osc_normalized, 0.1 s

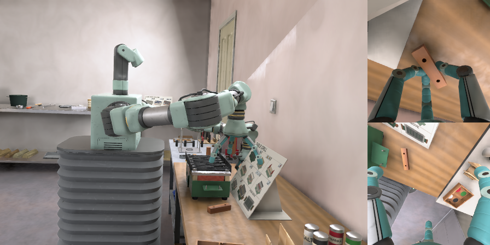R 467 -219 250, 0 1 -100, -5 -100 -1, 142, tips 0 -97 137, 84 49 137, -84 48 137. L 659 285 40, 0 0 -100, -86 50 0, 16, tips 0 24 147, 6 -11 141, -5 -11 141. Base. Camera 205 -1334 517, 7 99 -12, 100 -6 4

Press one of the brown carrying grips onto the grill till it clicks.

[0.000, 0.000, 0.000, 0.000, 0.000, 0.000, -1.00, 0.000, 0.000, 0.000, 0.000, 0.000, 0.000, 0.000, 0.000, 0.000, 0.000, 0.000, 0.000, 0.000, 0.000, 0.000, 0.98, 0.000, 0.000, 0.000, 0.000, 0.000, 0.000, 0.000, 0.000, 0.000, 0.000, 0.000, 0.000]
